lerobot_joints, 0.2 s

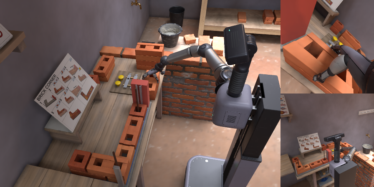R joints 102 68 47 73 -52 -26 -15, 554 -390 93, -1 21 -98, 100 2 0, 81, tips 13 -9 102, 18 100 96, 3 100 99, -10 101 95. Torso joints 756. Base. Camera 254 889 1344, 20 -66 -72, -97 -23 -7
{"j1.pos": 102.2, "j2.pos": 67.9, "j3.pos": 47.4, "j4.pos": 73.2, "j5.pos": -51.8, "j6.pos": -26.4, "j7.pos": -15.0, "grip.pos": 100, "thumb_x.pos": 12.7, "thumb_y.pos": -9.3, "thumb_z.pos": 101.9, "index_x.pos": 17.8, "index_y.pos": 100.1, "index_z.pos": 96.3, "middle_x.pos": 3.2, "middle_y.pos": 99.7, "middle_z.pos": 99.1, "ring_x.pos": -10.1, "ring_y.pos": 100.6, "ring_z.pos": 95.3, "t1.pos": 756.0, "forward.pos": 0.0, "left.pos": 0.0, "turn_left.pos": 0.0}

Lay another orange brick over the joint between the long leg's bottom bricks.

{"j1.pos": 104.9, "j2.pos": 68.4, "j3.pos": 46.2, "j4.pos": 74.2, "j5.pos": -53.6, "j6.pos": -27.4, "j7.pos": -12.8, "grip.pos": 100, "thumb_x.pos": 13.7, "thumb_y.pos": 16.3, "thumb_z.pos": 105.1, "index_x.pos": 17.6, "index_y.pos": 85.9, "index_z.pos": 101.3, "middle_x.pos": 3.2, "middle_y.pos": 87.6, "middle_z.pos": 101.9, "ring_x.pos": -10.1, "ring_y.pos": 96.8, "ring_z.pos": 96.8, "t1.pos": 756.4, "forward.pos": 0.0, "left.pos": 0.1, "turn_left.pos": 0.0}
